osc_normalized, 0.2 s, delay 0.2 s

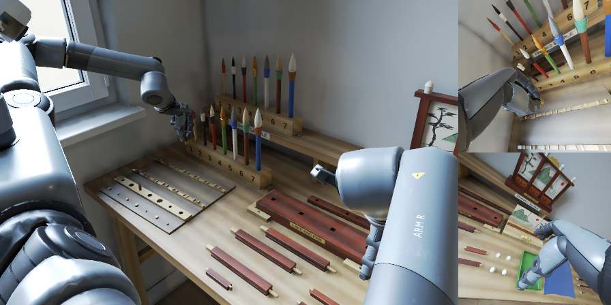R 538 -279 263, 0 0 -100, 100 0 0, 96, tips 17 -13 122, 29 106 123, 6 107 125, -18 107 121. L 501 479 168, -1 3 -100, -80 -61 -1, 1, tips 17 -38 123, 24 -58 125, 6 -55 124, -14 -43 56. Base. Camera 113 -542 711, 41 77 -49, 87 -49 -5

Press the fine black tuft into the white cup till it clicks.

[0.000, 0.000, 0.000, 0.000, 0.000, 0.000, -1.00, 0.000, 0.000, 0.000, 0.000, 0.000, 0.000, 0.000, 0.000, 0.000, 0.000, 0.000, 0.000, 0.168, 0.186, 0.133, -0.082, -0.070, 0.012, 1.00, 0.006, -0.010, -0.005, 0.000, 0.005, -0.007, 0.000, 0.006, -0.002, 0.000, 0.000, 0.000, 0.000, 0.000, 0.000]
